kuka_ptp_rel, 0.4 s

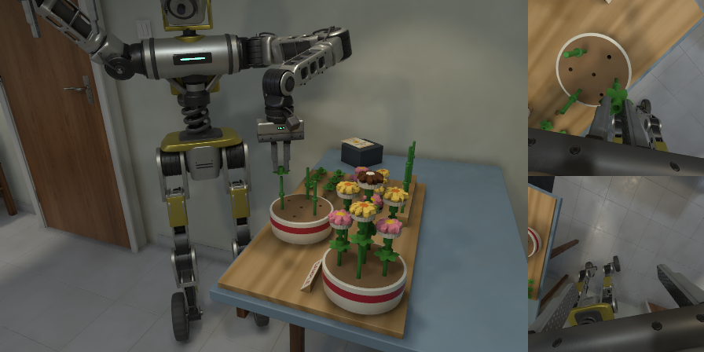R joints -25 141 52 80 -46 108 -148, 401 -268 552, 0 0 -100, 0 -100 0, 110. L joints 98 39 -107 92 -84 79 46, 483 185 210, 0 0 -100, -10 -99 0, 16. Torso joints 473. Base. Camera 1354 -16 572, -90 16 -40, 19 98 -4

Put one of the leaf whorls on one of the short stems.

R: PTP_REL {A1 -0.05, A2 0.04, A3 0.00, A4 -0.08, A5 0.00, A6 0.00, A7 -0.04}
L: PTP_REL {A1 -2.21, A2 -0.49, A3 -0.71, A4 -0.73, A5 -1.57, A6 -2.05, A7 0.06}
L: GRIP(10.6)
